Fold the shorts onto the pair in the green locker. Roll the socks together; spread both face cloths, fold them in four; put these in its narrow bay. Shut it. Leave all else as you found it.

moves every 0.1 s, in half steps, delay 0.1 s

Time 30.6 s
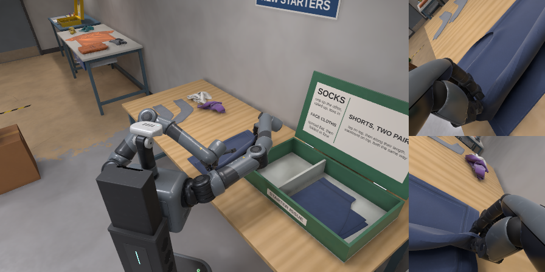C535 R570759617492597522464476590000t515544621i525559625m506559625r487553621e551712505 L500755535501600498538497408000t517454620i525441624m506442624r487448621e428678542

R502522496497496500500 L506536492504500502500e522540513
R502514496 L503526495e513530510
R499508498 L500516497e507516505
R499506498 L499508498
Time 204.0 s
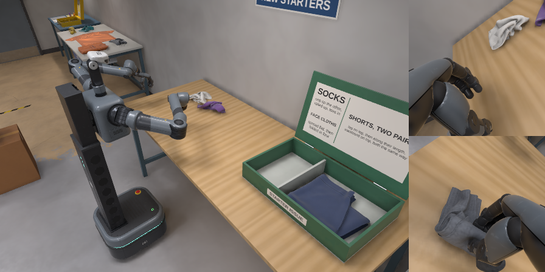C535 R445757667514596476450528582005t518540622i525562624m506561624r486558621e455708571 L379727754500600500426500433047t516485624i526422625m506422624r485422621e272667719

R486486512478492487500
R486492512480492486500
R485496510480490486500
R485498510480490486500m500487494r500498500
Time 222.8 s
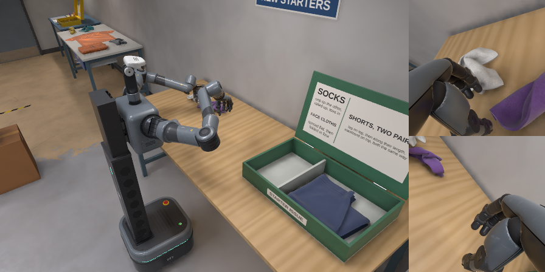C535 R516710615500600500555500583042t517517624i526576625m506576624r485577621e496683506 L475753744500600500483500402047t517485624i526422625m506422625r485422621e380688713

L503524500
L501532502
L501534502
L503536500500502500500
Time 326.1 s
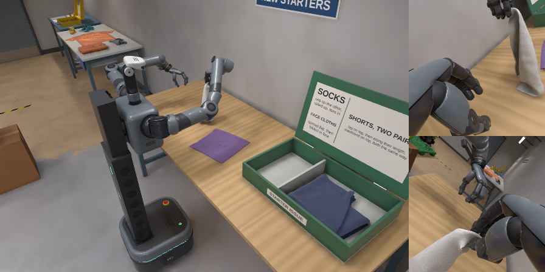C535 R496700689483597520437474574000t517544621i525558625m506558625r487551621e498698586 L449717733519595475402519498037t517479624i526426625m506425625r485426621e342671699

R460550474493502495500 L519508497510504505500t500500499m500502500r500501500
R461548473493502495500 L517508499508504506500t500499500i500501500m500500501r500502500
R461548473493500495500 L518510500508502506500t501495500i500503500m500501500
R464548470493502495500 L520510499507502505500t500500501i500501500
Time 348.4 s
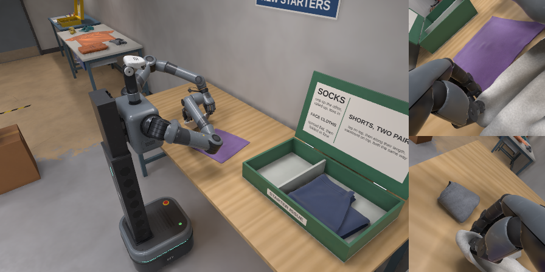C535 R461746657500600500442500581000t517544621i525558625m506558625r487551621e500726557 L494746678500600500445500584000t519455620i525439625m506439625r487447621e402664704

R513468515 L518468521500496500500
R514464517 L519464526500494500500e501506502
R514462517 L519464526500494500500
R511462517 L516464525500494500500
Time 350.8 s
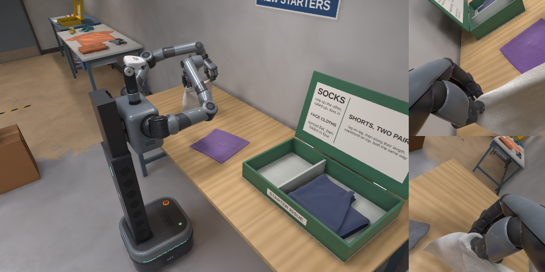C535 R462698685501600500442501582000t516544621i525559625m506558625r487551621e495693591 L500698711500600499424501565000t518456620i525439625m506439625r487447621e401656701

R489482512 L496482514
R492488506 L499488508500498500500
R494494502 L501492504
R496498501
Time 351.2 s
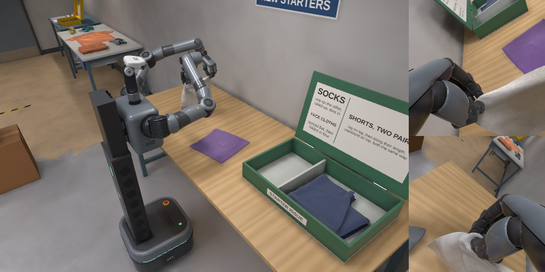C535 R461695687501600500442500582000t516544621i525559625m506558625r487551621e493690593 L499695713500600500423500564000t518456620i525439625m506439625r487447621e401656701

hold
L501500502
hold
hold
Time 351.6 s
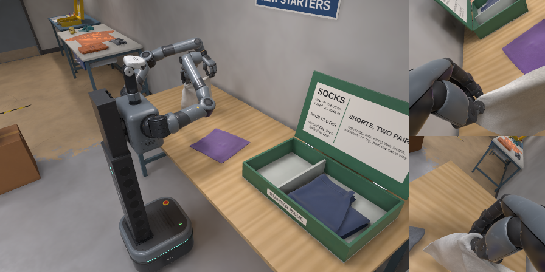C535 R461695687501600500442500582000t516544621i525559625m506558625r487551621e493690593 L499695713500600500423500564000t518456620i525439625m506439625r487447621e401656701

hold
hold
hold
hold
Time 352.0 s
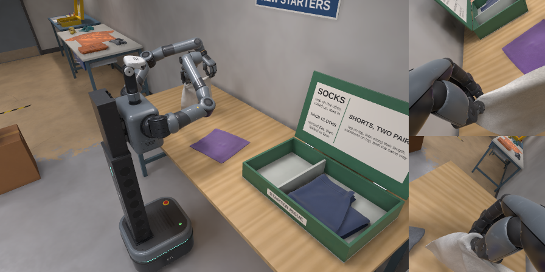C535 R461695687501600500442500582000t516544621i525559625m506558625r487551621e493690593 L499695713500600500423500564000t518456620i525439625m506439625r487447621e401656701

hold
hold
hold
hold
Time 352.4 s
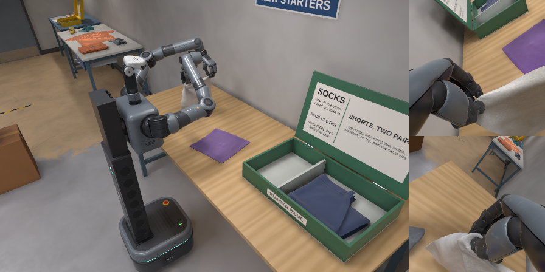C535 R461695687501600500442500582000t516544621i525559625m506558625r487551621e493690593 L499695713500600500423500564000t518456620i525439625m506439625r487447621e401656701

hold
hold
R494500508501500502500 L498500510502498499500
R490500519503500503500 L491500521
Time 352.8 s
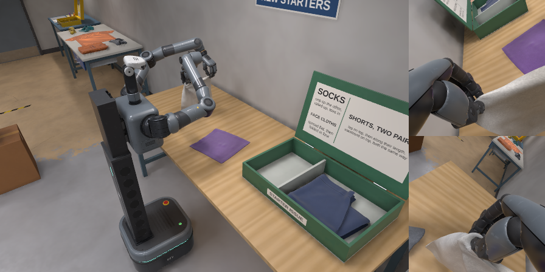C535 R461694688500600501442500582000t516544621i525559625m506558625r487551621e493690593 L499695714500600500423500564000t518456620i525439625m506439625r487447621e401656701

R485502531504500505500e489486512 L483502533e496500501
R480506541504500505500e486478514 L477504541
R478508545507500505500e483482520 L475506545
R478508545507500505500 L475508545
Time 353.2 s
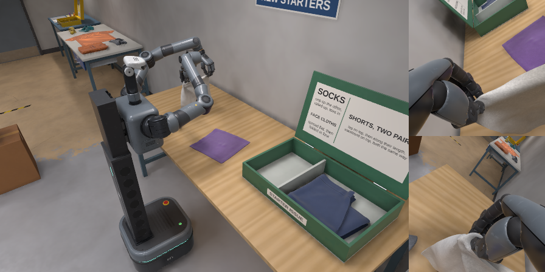C535 R457695696497600503442495581000t516544621i525559625m506558625r487551621e489687597 L495695722500600500423500563000t518456620i525439625m506439625r487447621e399657702

R478508545507502505500 L474508543501498502500
R476510543507502505500 L474510543
R475512542507500505500 L474510543500498500500
R474514540507500505500 L472512542500498500500
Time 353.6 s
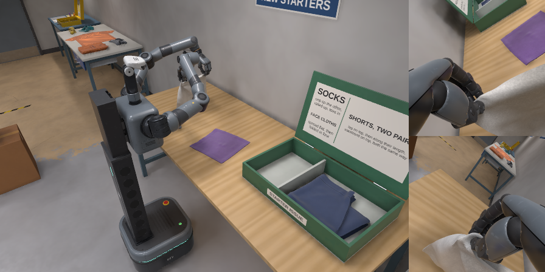C535 R452697706494600508443490581000t516544621i525559625m506558625r487551621e484686603 L489697731500600500422500562000t518456620i525439625m506439625r487447621e398659703

R474516540507500505500 L474514540500498500500
R473518539505500503500 L474518538500498500500
R476522536507502502500 L476522536500496500500e495506504
R479528531507502502500e485506510 L477526532
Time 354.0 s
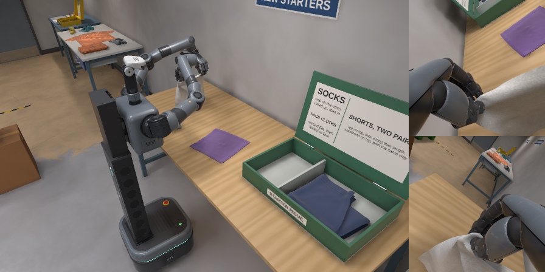C535 R447701714491599511443485581000t516544621i525559625m506558625r487551621e478687607 L484701740500600500421500561000t518455620i525439625m506439625r487447621e397661704

R489538515505500503500e505508496 L490534516
R499544498e520516486 L502544499501498502500
R510548487 L511546485
R513544478 L514544480500502500500
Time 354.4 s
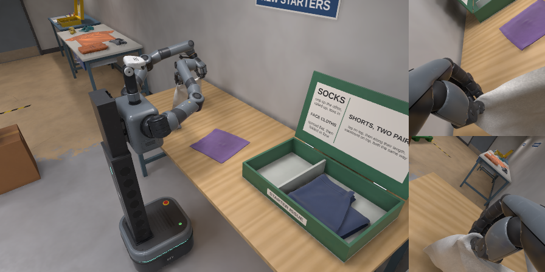C535 R446710715490599514443483581000t516544621i525559625m506558625r487551621e480690606 L483710741500600501420500560000t518456620i525439625m506439625r487447621e395663706

R513542476 L516542476
R515540474 L518540475500502500500
R516540473499500498500 L518538475500502500500
R518538472 L519538473
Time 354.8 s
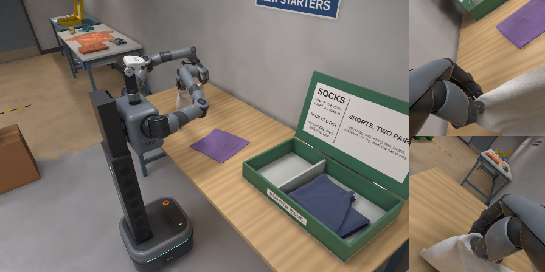C535 R449719710490599514443483581000t516544621i525559625m506558625r487551621e486697600 L486719735500600500421500562000t518456620i525439625m506439625r487447621e395666707

R518538472497500500500 L518536472502504499500e506502500
R516538473497500500500 L518538472502506499500
R515538471 L519538473500506500500
R517538470497500497500 L519538473500506500500
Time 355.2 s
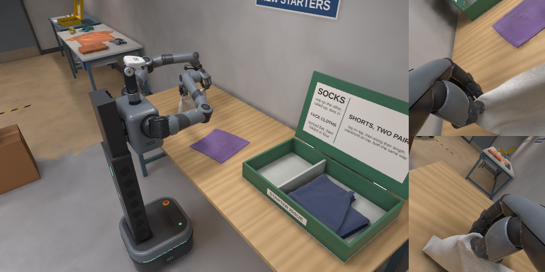C535 R453727704491599513443484581000t516544621i525559625m506558625r487551621e490703594 L490727729500600501424500564000t518455620i525439625m506439625r487447621e397667707

R518540472496500498500 L519536473500506500500
R515538471496500498500 L520536470500506500500e511522504
R517536470 L518538472500506500500
R518536472497500500500 L519536473
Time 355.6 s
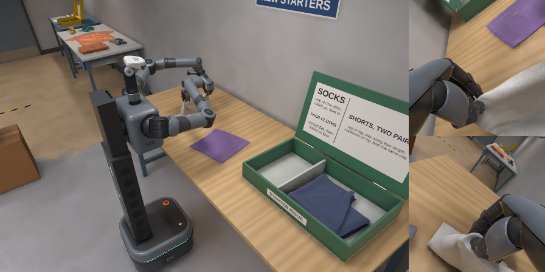C535 R457735698492599511443487581000t516544621i525559625m506558625r487551621e494707589 L494735723500600500427499568000t518455620i525439625m506439625r487447621e400671707

R518538472496500498500 L521536472500504500500
R517536470 L521536469500506500500
R518536469496500498500 L520534470502508499500
R518536469 L521534469500508500500
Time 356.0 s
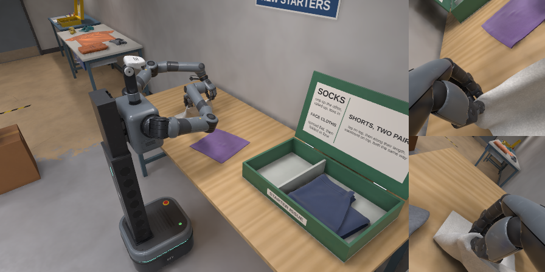C535 R461743692494599508443490581000t516544621i525559625m506558625r487551621e496712583 L498743717500600501430499571000t519455620i525439625m506439625r487447621e403675707

R518534469497500497500 L521534469499508498500
R520534468 L521534469500508500500e525512492
R518534469496500498500 L521534469500508500500e525510489
R520534468 L521532469502508499500
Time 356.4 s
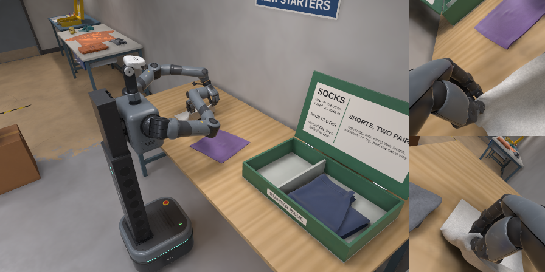C535 R466751685495600507443492582000t516544621i525559625m506558625r487551621e499715576 L503750710500600500434500575000t519455620i525439625m506439625r487447621e409678705

R518532466496500498500 L521532469500508500500
R520530465 L523528468500508500500
R523528465496500498500 L524528467500506500500
R522528463496500498500 L526528465500504500500
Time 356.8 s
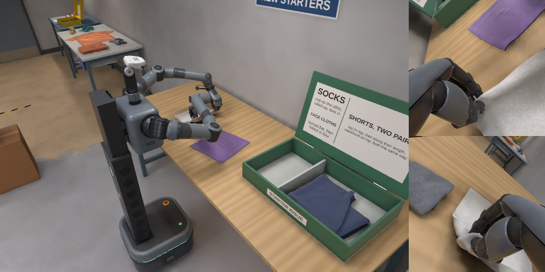C535 R470757678496600504443494582000t516544621i525559625m506558625r487551621e500718569 L507757703500600500438500579000t519455620i525439625m506439625r487447621e414682703

R522526463496500498500 L526524462500504500500
R523524462496500498500 L526522462502504499500e527508485
R523522462496500498500 L524522464502504499500e525506484
R523520462496500498500 L524520464499504498500
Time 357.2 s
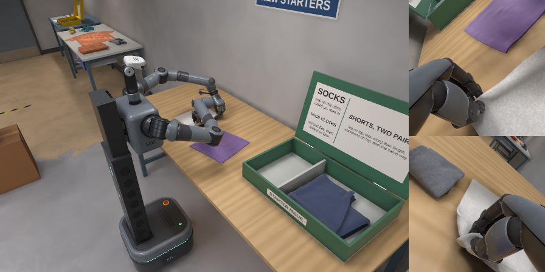C535 R475762670498600502443497582000t516544621i525559625m506558625r487551621e502720562 L513762695500600501441499581000t519455620i525439625m506439625r487447621e420684700

R517514470496500498500 L519514473
R510510481 L513508484500502500500
R507506489499500498500 L508504491
R502502493 L505502493
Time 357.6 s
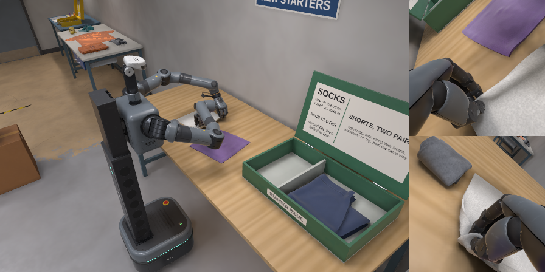C535 R478765665499600500443499582000t516544621i525559625m506558625r487551621e503720558 L516765691500600500442500582000t519455620i525439625m506439625r487447621e423687698

hold
hold
hold
R502500499499498498500 L501500502
R503500500t504523488i498481492m500490495r500502500 L503500497499502498500t502480490i498521492m500511495r500498500
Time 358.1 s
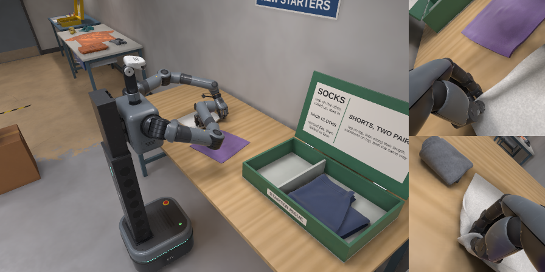C535 R479765665499600500443499582000t516544621i525559625m506558625r487551621e503720558 L516765690500600500442500582000t519455620i525439625m506439625r487447621e423687698

R502500499t502503498i500495497m500499498r499508500 L505500496t499499499i499508497m500503497r499493500
Rt500492502i500500499m500501500 L503498497t498510503i500501499m500500499r499493500
R499498498t500484503i501506500m500507500r499511500 L503498497t498518503i501494499m500494499r499491500
R497498497t501488502i500503500m500503500r500504500 L502498496t498514503i500497500m500498500r500496500
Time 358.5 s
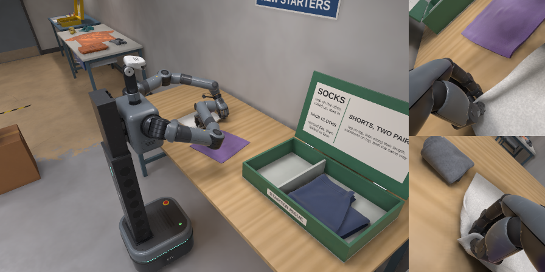C535 R479765664500600500442500581004t516539622i525559624m506560625r486559621e503720558 L517765689500600500443501582007t518462622i525439624m506439624r486440621e424687697

R500498497t501485501i501507500m500507500r499507500 L503498495t499514501i501493500m500493500r499493500
Rt501496500i500502500m500501500r500502500 L503500495t500504500i500498500m500498500r500496500
R500500497t500495500i501506500m500506500r499507500 L503500495t500505500i501493500m500493500r499492500
R500500497t500493500i501510500m500510500r499511500 L502500496t500506500i501491500m500491500r499490500
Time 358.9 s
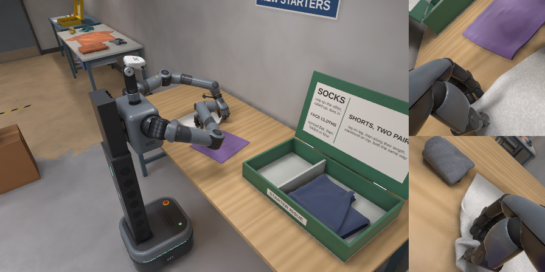C535 R479765664500600500442500581024t517525624i525565624m506565625r486565621e503720557 L518765688500600500443501582027t517476624i525433624m506433624r486433621e425687697

hold
hold
Lt500502500m500499500r500499500
Rt500499500
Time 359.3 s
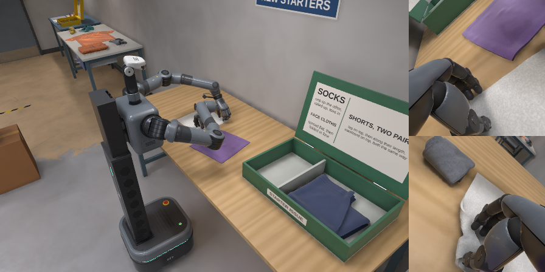C535 R479765664500600500442500581040t517518624i526575624m506575625r485576621e503720557 L518765688500600500443501582042t517482624i526424624m506424624r485424621e425687697

hold
hold
R500498500496502498500t500499500i500501500m500501500
R501496502492506496500t500498500i500502500m500502500r500501500
R501496504489508493500
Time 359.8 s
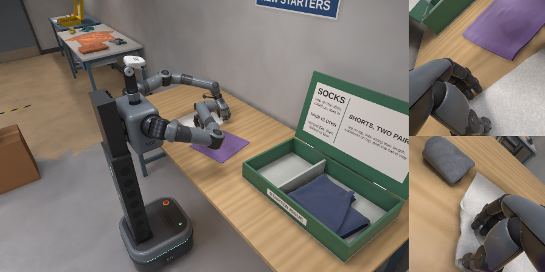C535 R479765664501600497444503583042t517517624i526576624m506576625r485576621e503719558 L518765688500600500443501582042t517482624i526424624m506424624r485424621e425687697

R501496504488508492500t500498500i500502500m500502500r500502500
R501494504488508492500m500501500
R501494504488508492500t500498500i500502500m500501500r500502500
R501494504486510493500m500501500
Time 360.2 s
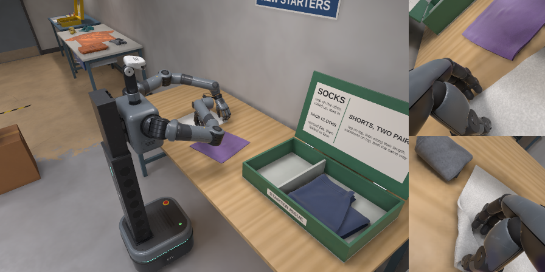C535 R479764664506599488449514585046t517516624i526578624m506578625r485578621e503716563 L518765688500600500443501582042t517482624i526424624m506424624r485424621e425687697

R503494503486510493500t500498500m500502500r500502500
R501494504488508492500m500501500
R501496504488508492500i500502501m500502500r500502500
R501494504486508493500t500499500m500501500r500501500
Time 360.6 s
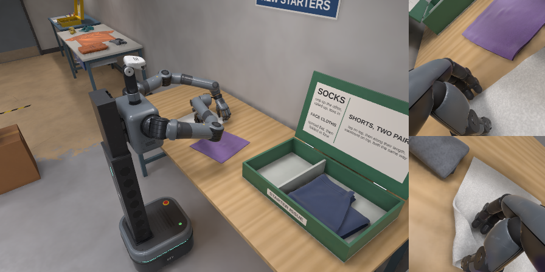C535 R480763665510597478456525587049t517514624i527580625m506580625r484580621e503713568 L518765688500600500443501582042t517482624i526424624m506424624r485424621e425687697

R501496504486508493500t500499500i500501500m500501500r500501500
R503496503489506493500
R501498502493504495500
R500498500497504497500
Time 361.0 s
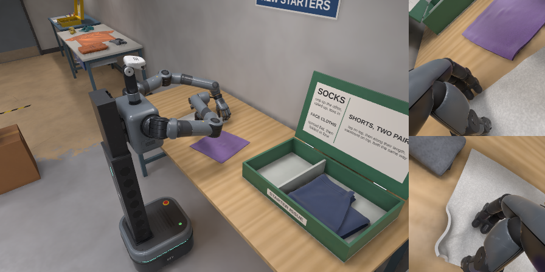C535 R481762665513594469462533586051t516513624i527580625m506581625r484581621e502711572 L518765688500600500443501582042t517482624i526424624m506424624r485424621e425687697

R500498500499502498500
hold
hold
hold
R495494504501498502500 L496492501t500501500i500499500m500499500r500499500
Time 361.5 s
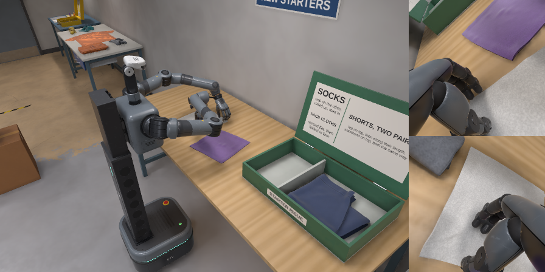C535 R481762665514594469463534586051t516513624i527581625m506581625r484581621e502710572 L518765688500600500443501582042t517482624i526424624m506424624r485424621e425687697

R491488508505496503500 L491484505t500503500i500498500m500497500r500497500
R483482511512494505500 L486476512501498502500
R480480514514492507500 L482474515i500498500
R479482515514490507500 L480476517500498500500t500503500i500497500m500498500r500498500e478476511
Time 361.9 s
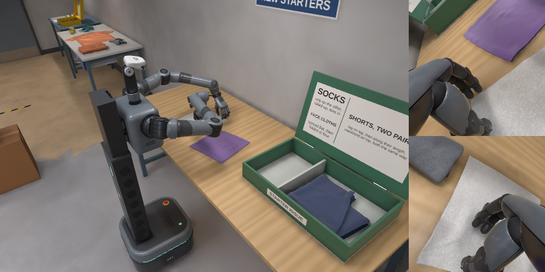C535 R478758668511596476458527587051t516513624i527581625m506581625r484581621e502711572 L515761690500600500442500582047t516485624i526422624m506421625r485421621e422684699

R479488518515490508500 L477482519500498500500m500498500r500498500
R477494519515490508500 L474490522m500498500r500498500
R476498521512490508500 L469498526
R476502521511492507500 L468502530
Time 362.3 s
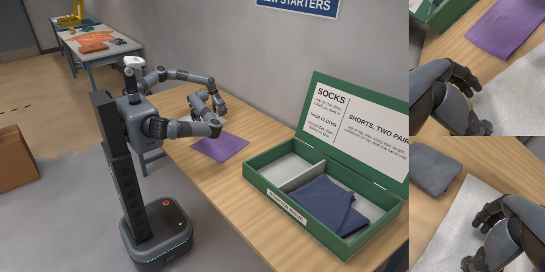C535 R473757672507599486450515585051t516513624i527581625m506581625r484581621e501713572 L510758695500600501442500581051t516487624i527420624m506419625r484419621e416681702

R477504522510492505500 L466502531
R478506521510494505500 L465502530
R477506519511494507500 L466504528e473496512
R479508518511492507500 L468506527e478492508
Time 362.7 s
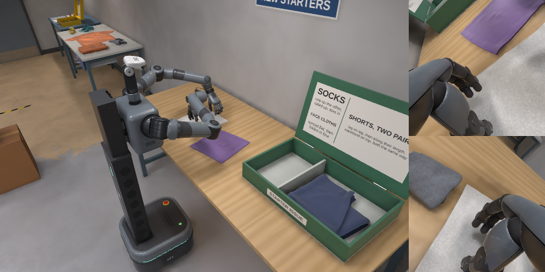C535 R467758677504600494445507583051t516513624i527581625m506581625r484581621e499716574 L503759701500600500442500581051t516487624i527420624m506419625r484419621e410681705

R480514517511490507500 L469510526
R483524511507494505500 L477520519
R488532508504498502500 L483530511
R493530504 L491530505
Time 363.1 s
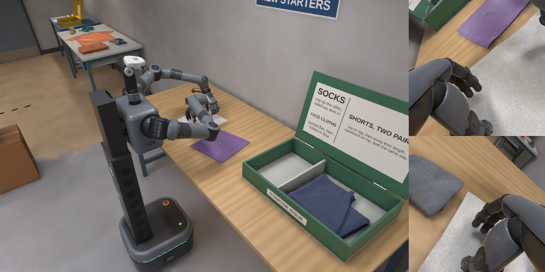C535 R464763680500600499441501581051t516513624i527581625m506581625r484581621e497720575 L497763706500600500442500581051t516487624i527420624m506419625r484419621e407682707

R497520503 L496520501
R500512500 L500512500
R499508498 L500508500
L500504500
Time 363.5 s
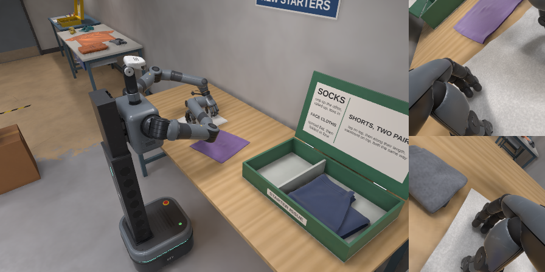C535 R463766680500600499441501581051t516513624i527581625m506581625r484581621e496721575 L497767706500600500442500581051t516487624i527420624m506419625r484419621e407684707

R500502500
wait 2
L500500500
R500502500 L500502500
R500504500 L500504500
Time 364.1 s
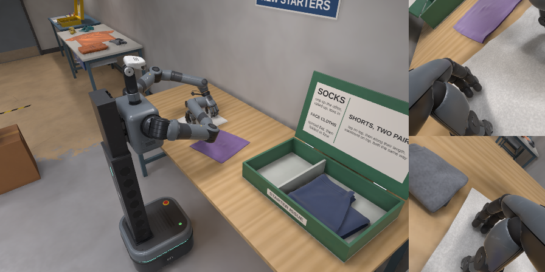C535 R463767680501600499441501581051t516513624i527581625m506581625r484581621e496722575 L497767706500600500442500581051t516487624i527420624m506419625r484419621e407684707

R500504500 L500506500
R500504500 L500506500
R499506498 L500506500
L500506500
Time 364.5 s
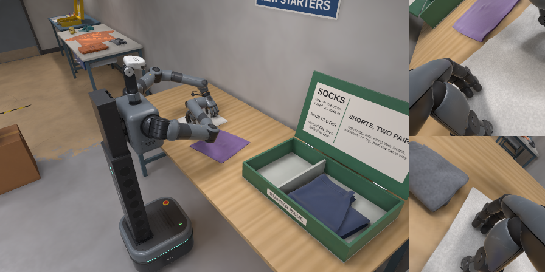C535 R463767681500600500441501581051t516513624i527580625m506580625r484581621e496722575 L497768706500600500442500581051t516487624i527420624m506419624r484419621e408685707

L500506500
R502504499 L500506500
Rm500501500
R500506500t500503500i500497500m500498500r500497500 Lt500497500i500502500m500503500r500503500
Rt501509499i500496500r501494500 L500506500t501494499m500501500r501506500
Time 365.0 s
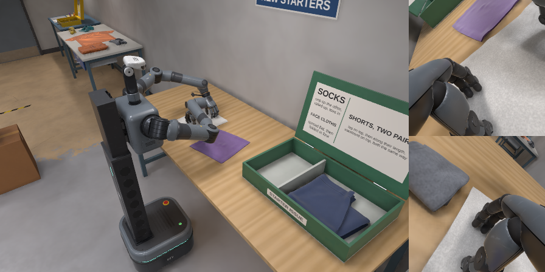C535 R463768681500600500441500581051t516513624i527580625m506580624r484580621e496722575 L497769706500600500442500581051t516487624i527420624m506420624r484420621e408686707

Rt501518497i499491499m500495499 Lt501485498i499507499m500504499
R502506499t502524495i499487498m500493499r500495500 L498506501t502478496i499512499m500506499r500504500
Rt502521495i499487498m500491499r500496500 Lt502477495i499514498m500508499r500503500
Rt501512497i499490498m500492499r501494500 Lt502480494i499514498m500509499r500505500
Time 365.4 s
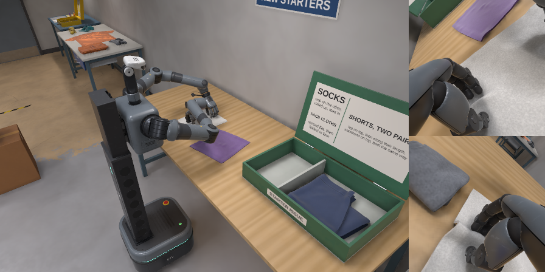C535 R463768681500600500441500581018t518536620i525568623m506573623r485573621e496722575 L497769706500600500442500581022t518466620i526431623m506426623r485426621e408686707

R502504499t500501501i500496500m500495500r501494500 L498506501t500492499i499508499r501507500
R502506499t499495503m500497501r501493500 Lt498520505i501491502m500497502r500499500
Rt499493503i500501501 Lt498527506i501486503m500493503r500496500
R500500500500500500500m500498501r500496500 L500500500500500500500i501484503m500492503
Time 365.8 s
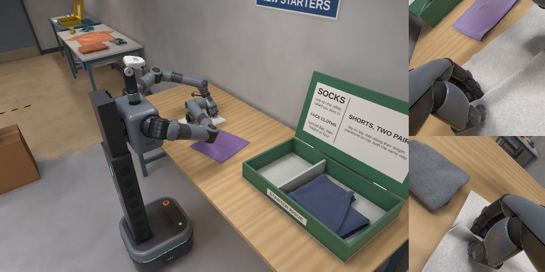C535 R463768681500600500441500581013t518536621i525564623m506568623r486566621e496722575 L497769706500600500442500581028t517473623i526430624m506428624r485428621e408686707

Rt500498501i500500501r500497500 Lt499514501i501489501
Rm500498500 Lt500508500i501493500m500496500
Ri500499500r500498500
Rt500501500i500499500m500498500r500498500 Li500498500
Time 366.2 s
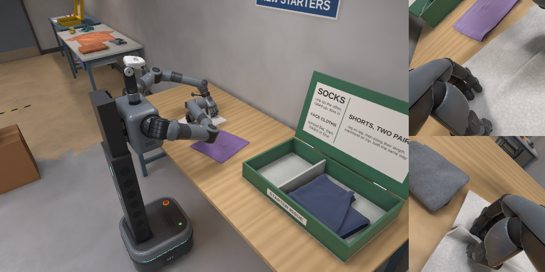C535 R463768681500600500441500581014t518534622i525564624m506566624r486563621e496722575 L497769706500600500441500581047t517486624i526421625m506424625r485426621e407686707

R503500500t500505499i500496500m500497500 Lt500501500
R503492500t502518494i499489497m500494498 L502494499t500499500i500500501
R501482502t504530485i499482493m500490496r500498500 L500482500t500498500i500501500m500499500
R501468502t504529484i498481492m500489496r500497500 L500468500t500497500i500502500m500501500
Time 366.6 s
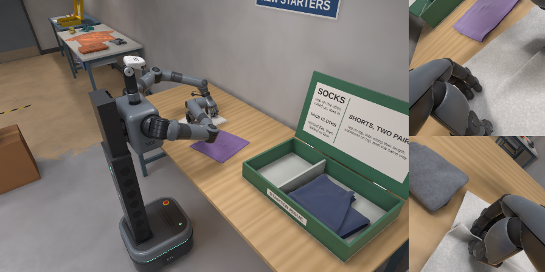C535 R463766681500600500441500581002t518542620i525560623m506561622r486561621e496722575 L497767706500600500442500581048t517486623i526421625m506423625r485426621e407685707

R498458501t504527485 L497458503t500496500i500504499m500502500
R497456503498500501500r500498500 L495454504m500502500
R495456507t505527485i498480491m500491497r500498500 L495456507498500501500
R492456512t505527485i498479491r500498500 L493458511i500501500m500501500e494478500
